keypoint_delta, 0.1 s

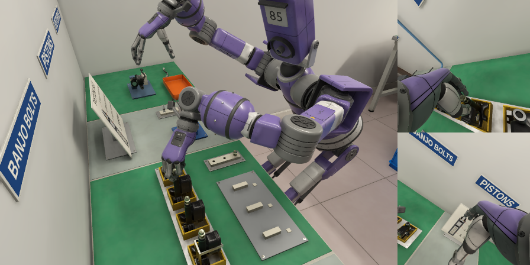R -159 309 844, 0 100 0, -94 0 -35, 96, tips 15 -12 123, 21 106 124, 4 106 125, -13 107 122. L -92 555 557, 0 100 1, 49 -1 87, 21, tips 15 -29 124, 23 -65 126, 6 -65 125, -10 -40 66. Base. Camera 1491, -2 59 80, 100 4 0

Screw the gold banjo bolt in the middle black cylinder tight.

R500500500 L498501501482500499524499498t500500500i500500500m500500500r500500500 B500500500
